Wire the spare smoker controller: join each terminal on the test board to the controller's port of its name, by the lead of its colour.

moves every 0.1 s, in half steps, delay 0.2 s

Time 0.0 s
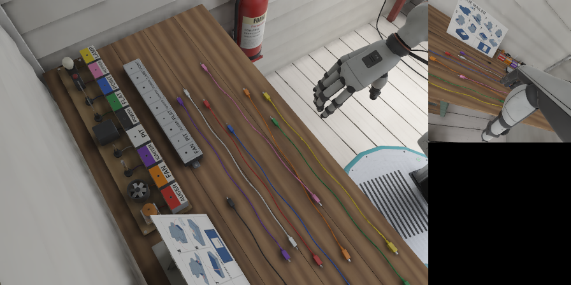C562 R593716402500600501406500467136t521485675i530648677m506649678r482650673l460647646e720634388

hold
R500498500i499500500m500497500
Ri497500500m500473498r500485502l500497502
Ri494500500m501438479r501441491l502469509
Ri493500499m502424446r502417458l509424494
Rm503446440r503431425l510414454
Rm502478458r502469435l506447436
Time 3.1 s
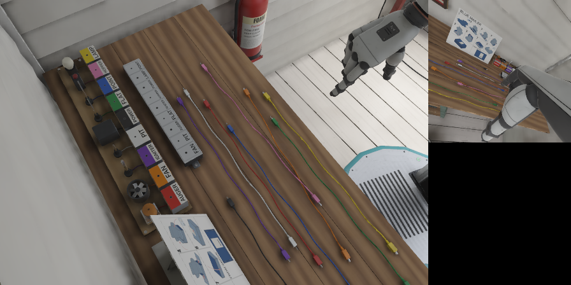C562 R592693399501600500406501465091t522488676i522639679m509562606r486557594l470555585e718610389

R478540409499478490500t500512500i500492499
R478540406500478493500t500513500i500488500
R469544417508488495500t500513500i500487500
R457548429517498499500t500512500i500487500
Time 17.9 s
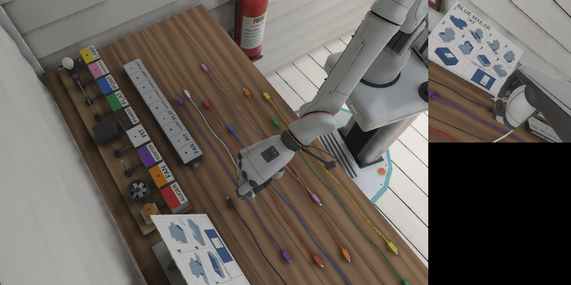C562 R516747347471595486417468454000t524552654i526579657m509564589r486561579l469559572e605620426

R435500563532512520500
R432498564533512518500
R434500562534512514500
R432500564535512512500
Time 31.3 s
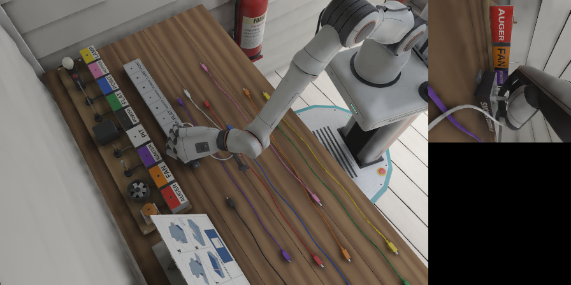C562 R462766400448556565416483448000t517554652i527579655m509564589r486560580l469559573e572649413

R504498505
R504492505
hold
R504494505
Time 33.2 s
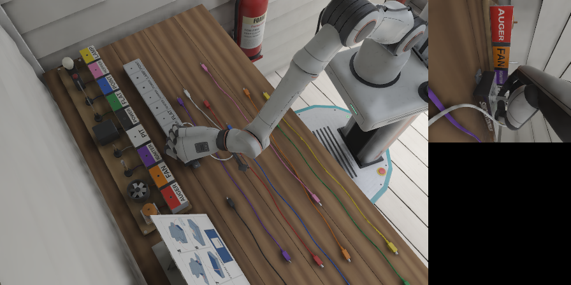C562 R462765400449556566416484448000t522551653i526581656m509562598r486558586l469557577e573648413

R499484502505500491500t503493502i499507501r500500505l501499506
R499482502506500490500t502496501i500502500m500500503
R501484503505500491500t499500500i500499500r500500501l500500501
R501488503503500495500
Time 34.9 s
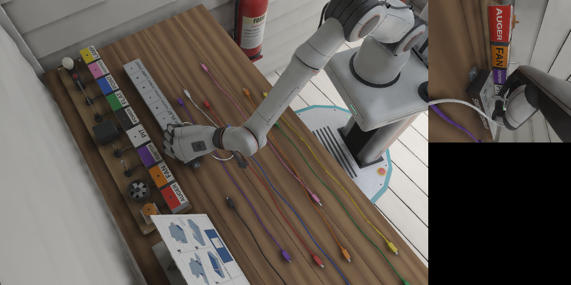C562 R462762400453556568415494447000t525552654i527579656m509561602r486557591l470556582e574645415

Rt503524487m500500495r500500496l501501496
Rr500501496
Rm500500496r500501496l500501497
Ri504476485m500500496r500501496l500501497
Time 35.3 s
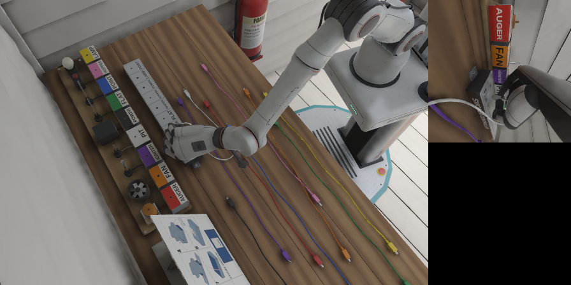C562 R462762400453556568415493447000t524553653i527579656m509561597r486557587l470557578e574645415

hold
R502500501m500501496r499501496l500501497
R502502501
R502504501499500502500
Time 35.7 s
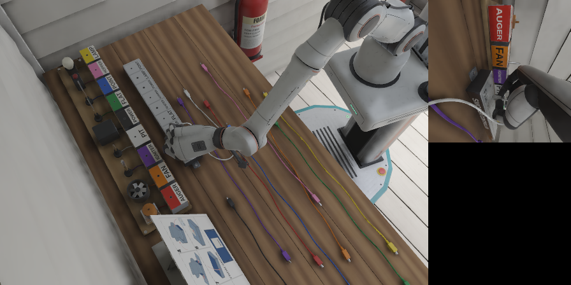C562 R462762400453556568415493447000t524553653i526579656m509562591r486558581l469559574e574646415

R502506501t504524487m500502498r500502499l500501499
R503510502499500502500
R503512502499500502500
R503514502499500502500r500502499
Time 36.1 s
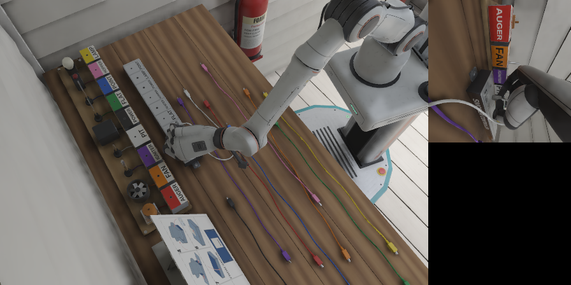C562 R462762400452556568415492447000t523553653i526579656m509564589r486560580l469560573e574646414

R503516502499502502500
R503518502499502502500
R503520502
R503522502500500500500
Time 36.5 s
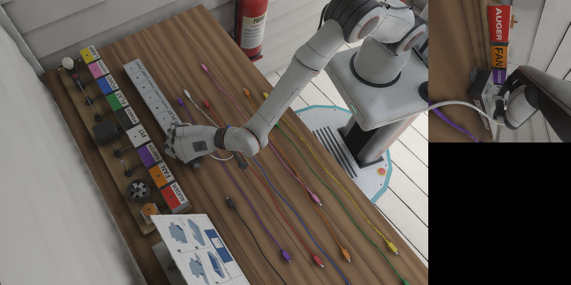C562 R462763400451556567415489448000t522553653i526579656m509564589r486561579l469560572e574647414

R502524504500500500500
R502526504499500502500
R502528504
R502530504502500501500
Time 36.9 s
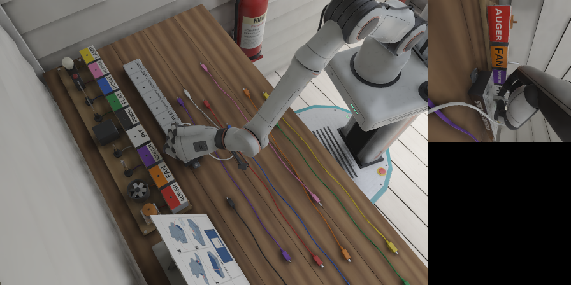C562 R462763400450556566416487448000t520553653i526579656m509564589r486561579l469560572e573647414

R502530504502500501500
R504530505500500500500
hold
R501528506
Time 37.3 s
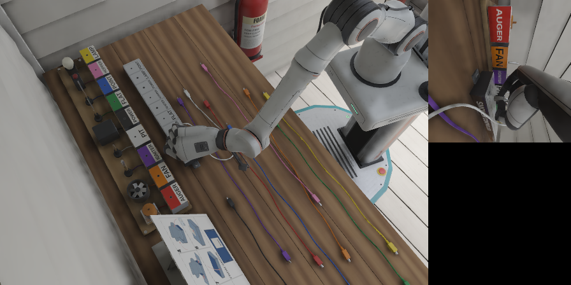C562 R462764399449556566416485448000t518554652i526579656m509564589r486561579l469560572e573648413

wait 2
R501530506
R501532506
R501534506
R501536506500500500500
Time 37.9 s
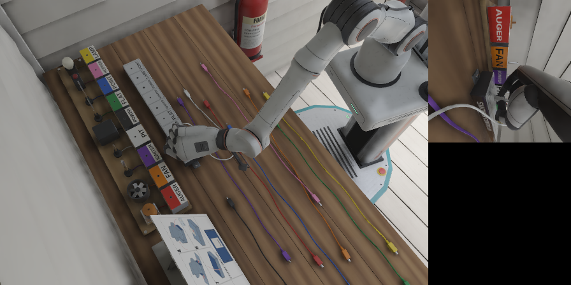C562 R462764399449556566416485448000t517554652i526579656m509564589r486561579l469560572e573648413

R501536506
R501536506
hold
hold
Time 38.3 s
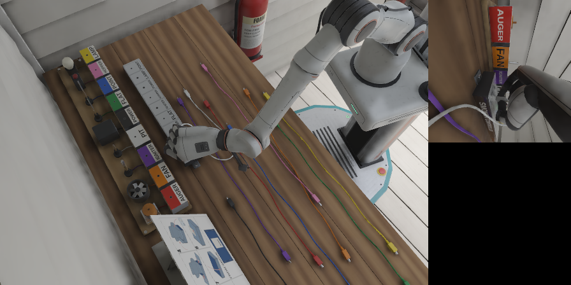C562 R462765399448556565416483448000t516554652i526579656m509564589r486561579l469560572e572649413

R501532503505500496500
R499532502506500490500
R498532503505500489500
R500532504502500489500
R501532506497502498500
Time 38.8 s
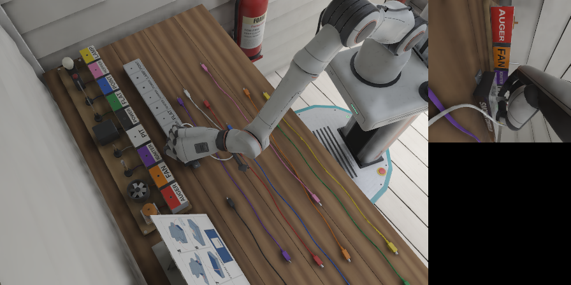C562 R462765399450556566416488447000t516553652i526578655m509564589r486561579l469560572e572648413

R504532509491502506500
R506532509493502512500
R508530510497502512500
R507530507502500508500
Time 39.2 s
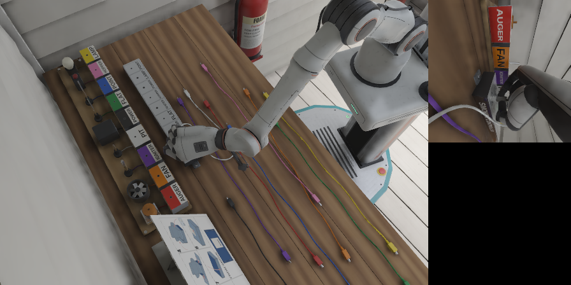C562 R462766399448557563417480449000t516553652i526578655m509564589r486561579l469560572e572648414

R507530504507500504500
R505530503512502496500
R503530502513502490500
R502528504506500490500
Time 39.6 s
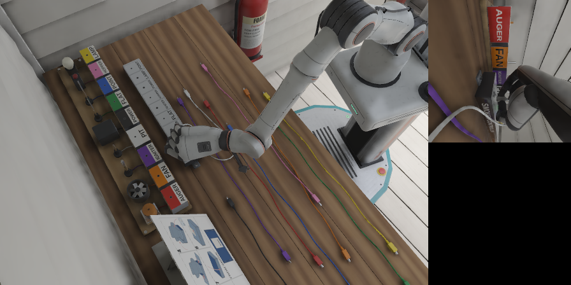C562 R462766399445553564417477448000t516554652i526578655m509564589r486561579l469560572e572650412

R501528506498500492500
hold
R504528505
hold
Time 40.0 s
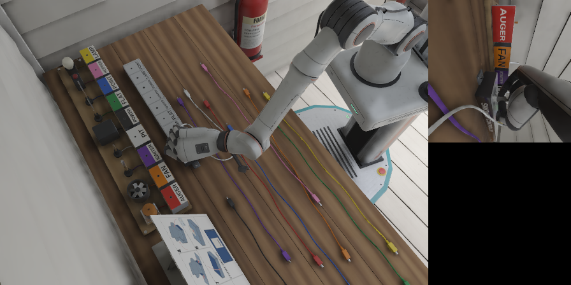C562 R462766399448555565416482448000t516554652i526578655m509564589r486561579l469560572e572649413

hold
R504518505
R504510505
R504500505
R504494505
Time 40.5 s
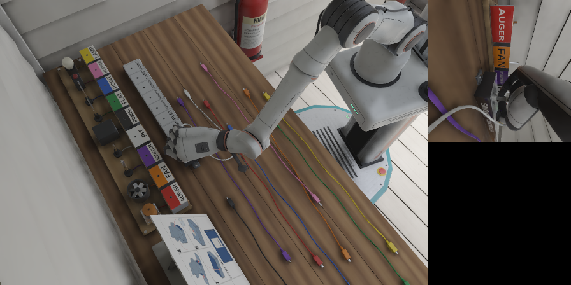C562 R462766399448555565416483448000t516554652i527578655m509564589r486561579l469560572e572649413

R504492505
hold
hold
R503496502
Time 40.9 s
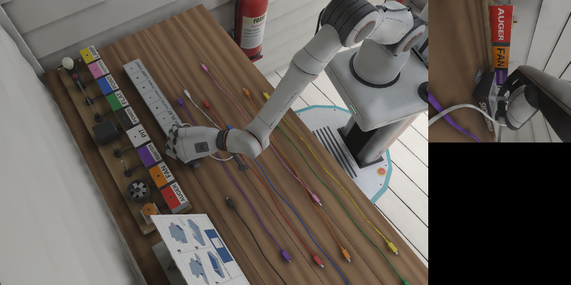C562 R462765400449555566416484448000t519553653i527578656m509564589r486561579l469560572e573648413

hold
R503500502
R503502502
R503506502
R503508502
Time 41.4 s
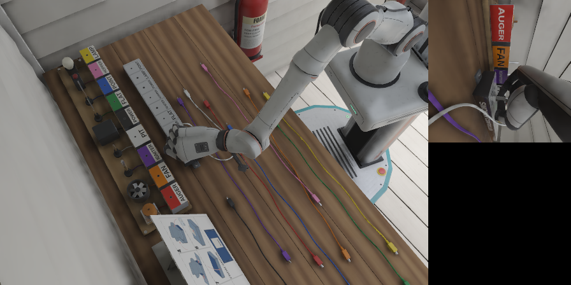C562 R462765400449555566416484448000t519553653i527578656m509564589r486561579l469560572e573648413

R503508502
hold
hold
Rt509521489i504479487m500499501r499499501l501499501
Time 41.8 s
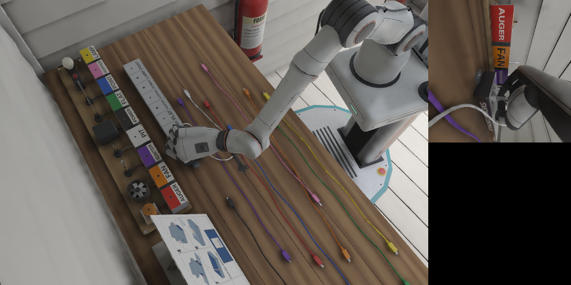C562 R462765400449555566416483448000t518554653i527578656m509564589r486561579l469560572e573649413

R504506505t508510495i502491494m500498507r499499502l501498505
R504504505t506497501i499504500m499501510r500498507l501497509
R505502503t505492502i498509501m499499513r500498508l501497509
R503498502t506492502i498509501m500499510l501498506
R502492501t504492502i499507501l501499504
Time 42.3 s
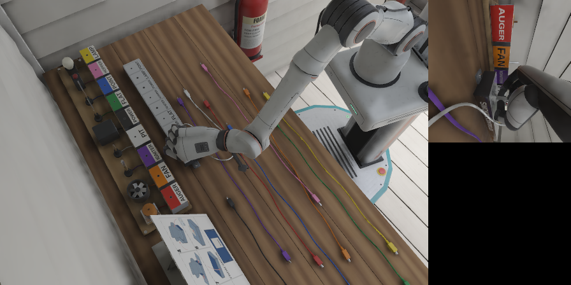C562 R462766400449555566416484448001t522551653i526583656m509563599r486559586l469556581e573648413

R508490495i499502500m500500502r500500503
R515484488t502496501i500499500r500500503
R521456489r500500503
R525426501499500497500t499502500r500499502
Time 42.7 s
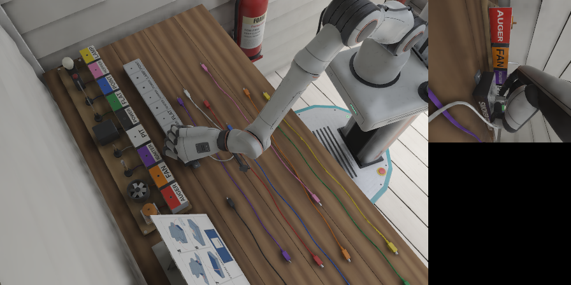C562 R464763398449555566416484448011t526542655i525589657m509562605r486558591l470555585e574647413

R518416532498500496500t498503500r500499502
R508422564496500495500
R504442589495500492500
R505464602497500493500t499501500
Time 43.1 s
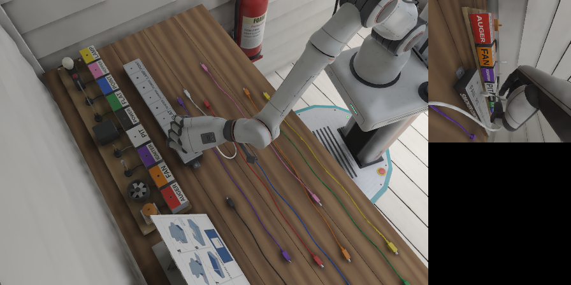C562 R468748404449557565416485448008t525545655i525588657m509562605r486557593l470555585e583634421

R507488607496500495500
R507506607496502495500
R505528602497502493500
R506546593498500496500t500499500
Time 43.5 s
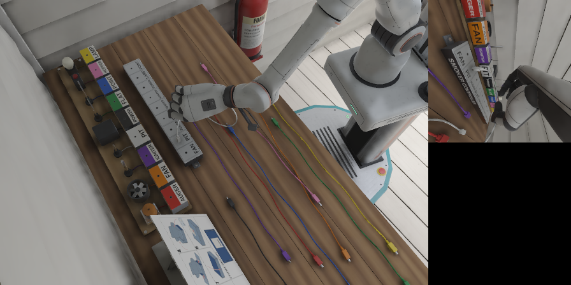C562 R469744426452562562416487448008t524546655i525588657m509562605r486557593l470555585e587626434

R507560577498500496500
R506564560498500496500
R504554543
R503540530498500499500
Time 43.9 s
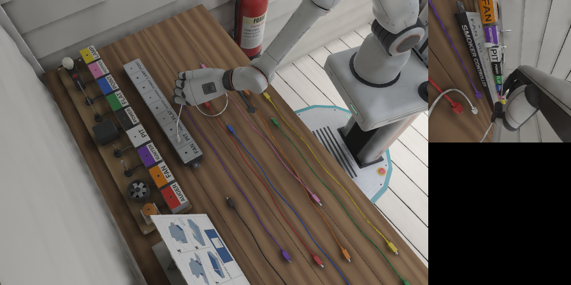C562 R470757444454565561415489448008t524546655i525588657m509562605r486557593l470555585e580629440

R502524515
R502512508
R502504504
hold
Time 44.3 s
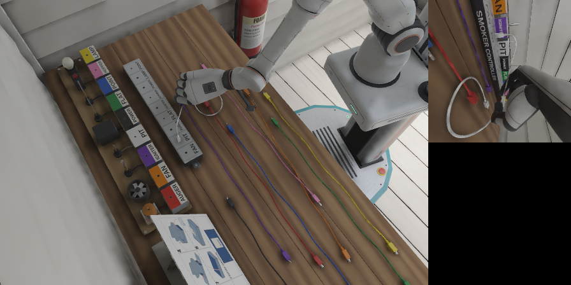C562 R470764448454565560415489448008t524545655i525588657m509562605r486557593l470555585e576632441

R502498501
hold
hold
hold
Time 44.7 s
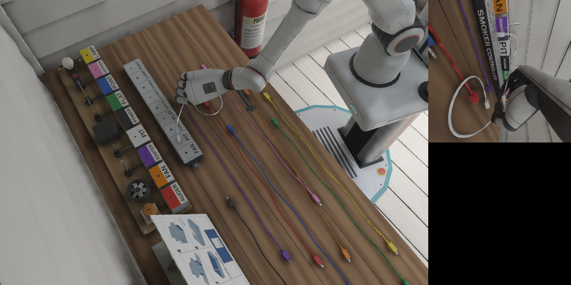C562 R470764448454565560415489448008t524545655i525588657m509562605r486557593l470555585e576632442

R495508511500508500500
R489520522500514500500
R486532527500518500500
R486534527500520500500
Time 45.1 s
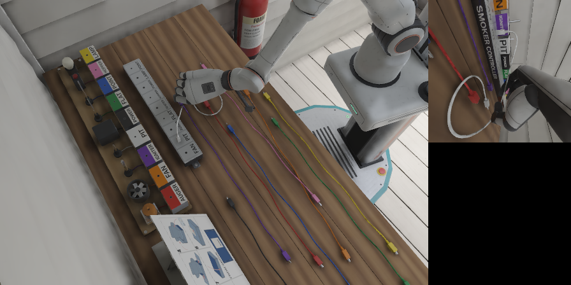C562 R469766450458566563413489452008t524545655i525588657m509562605r486557593l470555585e573634441

R492532521502518501500
R497524512502512501500
R501522506500506500500
R502520504t505497503
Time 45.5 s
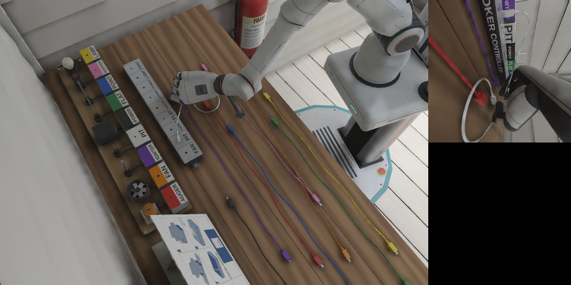C562 R467772455466565568407489464006t520548652i525588657m509562605r486557593l470555585e568640439

R505520503t507497504
Rt509496505
Rt510495505
Rt512495506
R507516504t513494506
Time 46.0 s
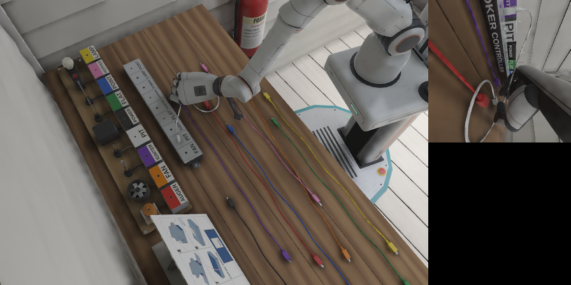C562 R467772455466565568407489465006t519548652i525588657m509562605r486557593l470555585e567641439

R507510504t514494506
R508502502t514494506
R510486495t513494505
R513474487t511494504
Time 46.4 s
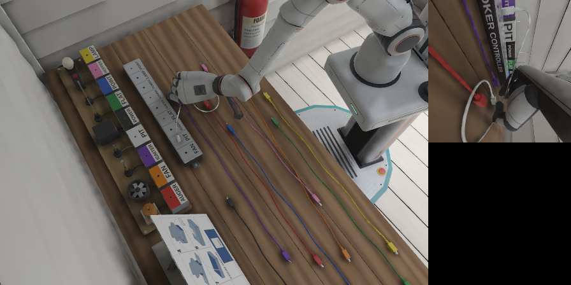C562 R466771455467565568407489465007t524547654i525588657m509562605r486557593l470555585e568639439

R514470481
R512472481t497500499
R508480486t491503497
R506488494t491504497
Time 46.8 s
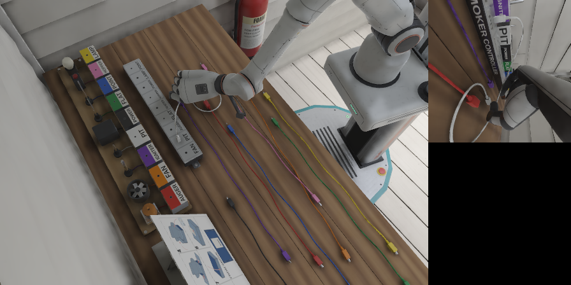C562 R469765451467566568407489465012t532542658i525588657m509562605r486557593l470555585e573635438

R504494498
Rt498501499
hold
hold
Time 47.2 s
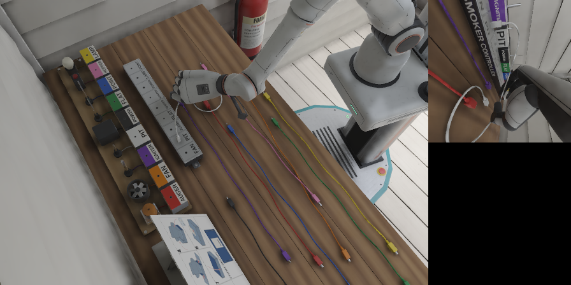C562 R469764450467565568407489465008t525545655i525588657m509562605r486557593l470555585e574634437

R503510507
R504522512
R505532515500502500500
R503536514
R504534509
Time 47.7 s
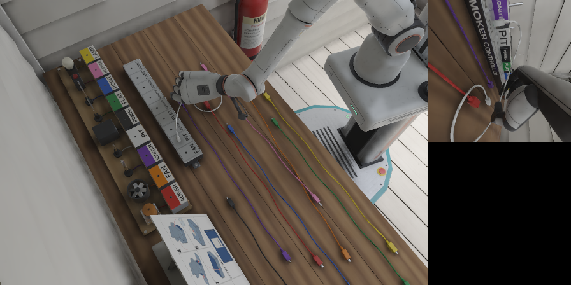C562 R470768452467565568407489465008t525545655i525588657m509562605r486557593l470555585e571637437

R504524505501502503500
R503514502
R502508501500500500500
R502506501
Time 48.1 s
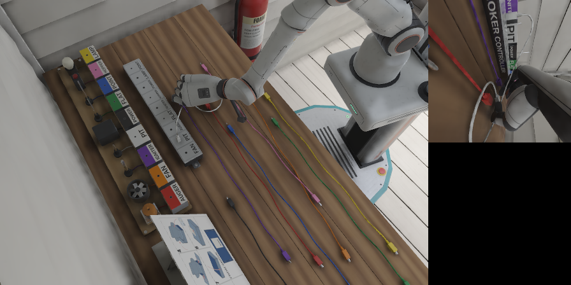C562 R470774453467565569407488466008t523546654i525588657m509562605r486557593l470555585e568641437

hold
Rt502500501
hold
Rt502502501i500497500
Rt502504501i501495500
hold
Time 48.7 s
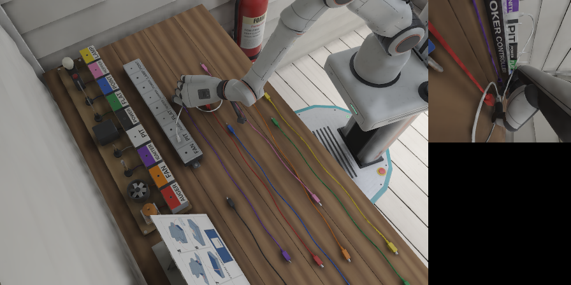C562 R470774453467565568407489466008t523546654i525588657m509562605r486557593l470555585e568641437

Rt502503500i501494499
R503506502t501503500i500494499
hold
Rt501503501i501495500
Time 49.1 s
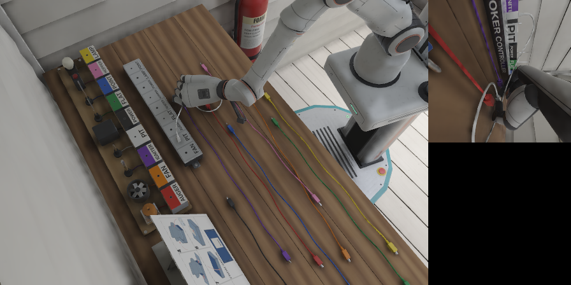C562 R470774453467565568407488466002t523550654i525583657m509562605r486557593l470555585e568641437

Rt502498501i500499500
Rt502501499i501496498m500500498r500500499l500500498
Rt502503499i501495498m500500495r500500496l501500496
Rt502503499i501495498
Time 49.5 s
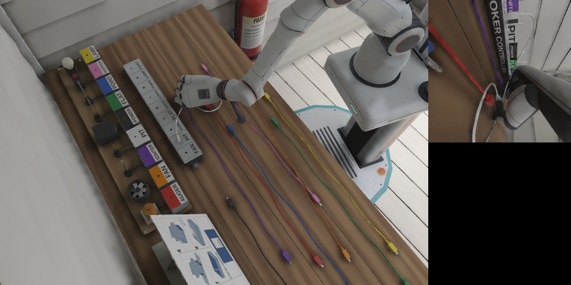C562 R470774453467565569407488466000t523550654i526581657m509562604r486557593l470555584e568641437

R504498500m500500495r500500496l501501496
R504490500m500500496r500500496l501501496
R504478500m500500496r500501496
R502468501t501502500i500497499m500500496r500501496l500501497
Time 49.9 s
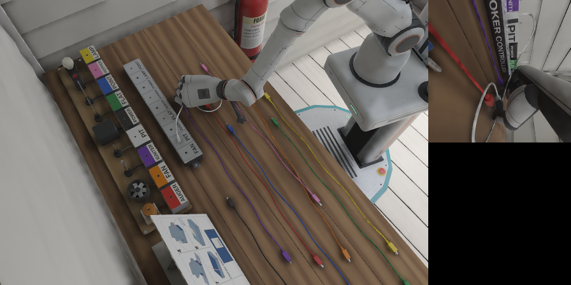C562 R470773453468565569406489466000t524551654i526580656m509562598r486557588l470556579e568640437

R502470501i500498499m500501497r500502498
R502482501m500501500l500501500
R502492501m500500501
R500496500m500500502r499500501
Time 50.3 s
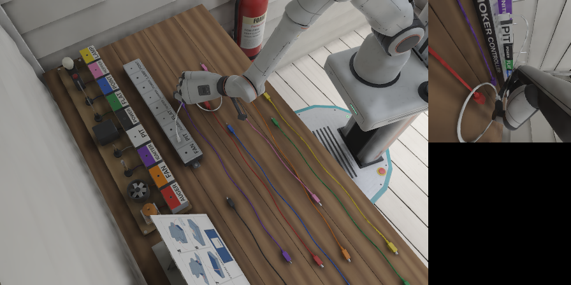C562 R470768453467565569407489466000t524550655i526580657m509563595r486559585l470558576e571637438

hold
R502498501
R502496501t501503498i501496498m500500501r500500501l501499501
R500486500497500501500t501507497i502492497
R498476499493504500500t501511495i502489494m500500498r500501498l500500499
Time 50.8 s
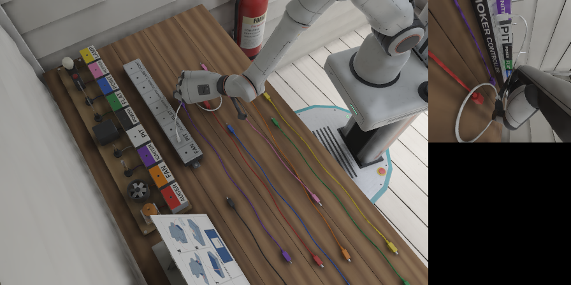C562 R470768453468565569406489466000t524550655i526580657m509563596r486559585l469558577e572637438

R496462495483508501500t501512495i502488494m500500496r500501496l500501497
R492452490474514505500m500500496
R488450488468516506500t502513494i503487493m500501496r500501496l501501497
R486452484466516505500t502512495i502488494m500501497
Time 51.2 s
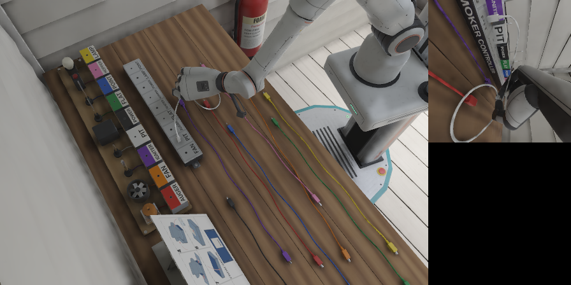C562 R469762452469571564405485471000t524551654i526579657m509563594r486559583l469558576e576632440

R484454481467518503500m500501497r500502497l500501498
R481460477467518503500
R477468472466516505500
R476474471466516505500t502515493i503485492
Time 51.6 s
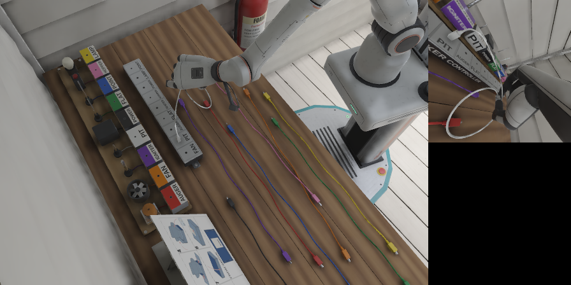C562 R466753447474584548403476489000t524551654i526579657m509564590r486561580l469559573e582627442

R473478467466518505500t502518491i503483490
R473482464466518505500t503520490i504481488
R473488464468516506500t503523488i500479486
R473492464468516506500t505525486i497478485
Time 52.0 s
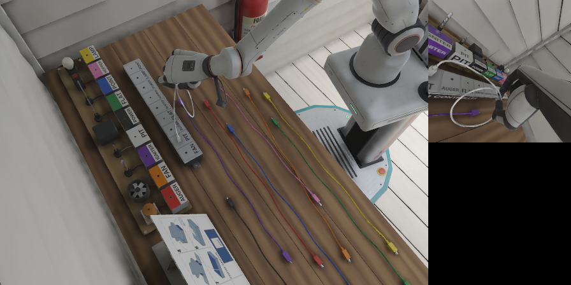C562 R459748438476594525405472511000t523552654i534578657m509564589r486561579l469559572e582627442

R471494463466516505500t505526486i503475483
R471494463466516505500t506526486
R473494464466516505500
R473496464468516506500
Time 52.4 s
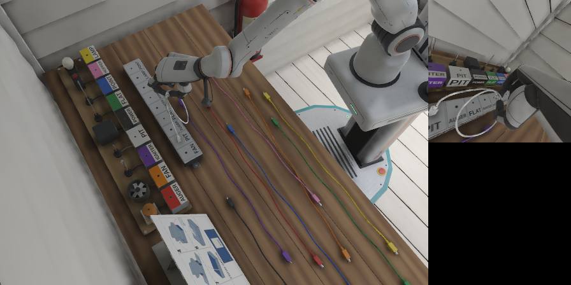C562 R453747429474596507408473528000t522552654i527579658m509564589r486561579l469559572e579629441

R471496463468516506500
R472498462466516505500
R471498463465516507500
R471498463465516507500
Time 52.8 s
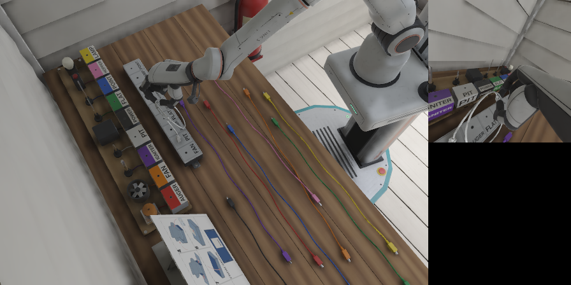C562 R445747419470594483414480547000t522552654i527579658m509564589r486561579l469559572e575633440

R472498462468516506500
R472500462469516504500
R472504462466518505500
R474508463469516504500
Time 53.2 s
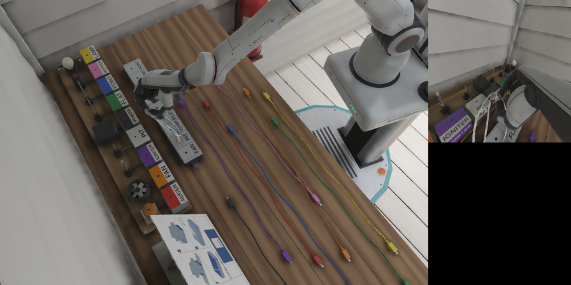C562 R439747410463587467421489560000t521552654i527579658m509564589r486561579l469559572e571637438

R476512466479510504500
R481516477491506504500t506523488i504477485m500501499l500501499
R490514489496502502500t505519491i503481489m500501497r499501497l500501498
R498510496t504514493i502485491l500501498
